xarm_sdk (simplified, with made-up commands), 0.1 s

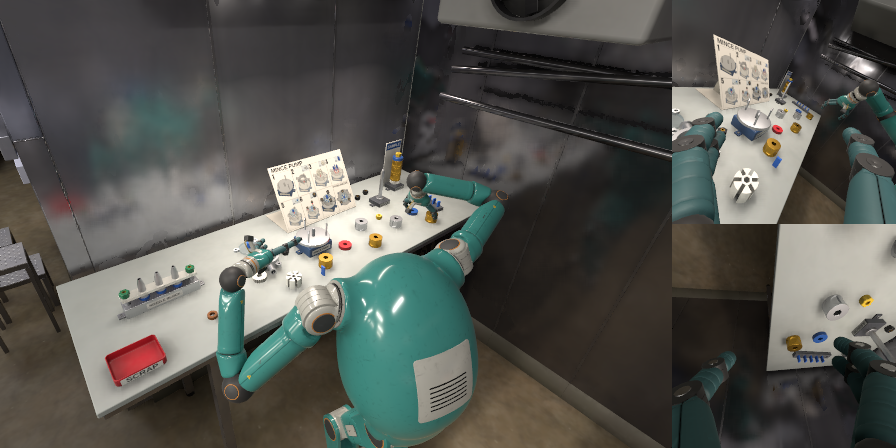R 434 -396 189, 33 -50 -80, 90 42 11, 108, tips 0 -63 145, 12 62 146, -12 62 146. L 376 235 238, 60 -80 -7, -71 -57 41, 126, tips 0 75 145, 12 -74 147, -12 -74 147. Base. Camera -610 550 960, 75 -40 -53, -44 -89 4
right.set_servo_cartesian([434.5, -396.3, 189.1, 172.3, 35.8, 110.3])
right.set_gripper_position(726)
right.move_thumb(0.0, -62.9, 145.3)
right.move_index(11.5, 61.8, 146.3)
right.move_middle(-11.5, 61.8, 146.3)
left.set_servo_cartesian([376.0, 234.6, 237.9, 99.7, -65.4, 28.2])
left.set_gripper_position(850)
left.move_thumb(0.0, 75.1, 145.4)
left.move_index(11.5, -74.1, 146.5)
left.move_middle(-11.5, -74.1, 146.5)
base.move(0.0, 0.0, 0.0)

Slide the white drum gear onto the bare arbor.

right.set_servo_cartesian([434.1, -396.1, 189.4, 172.2, 35.8, 110.3])
right.set_gripper_position(724)
right.move_thumb(0.0, -63.1, 145.2)
right.move_index(11.5, 61.9, 146.3)
right.move_middle(-11.5, 61.9, 146.3)
left.set_servo_cartesian([375.6, 234.9, 238.0, 99.7, -65.4, 28.2])
base.move(1.0, 13.0, 0.6)
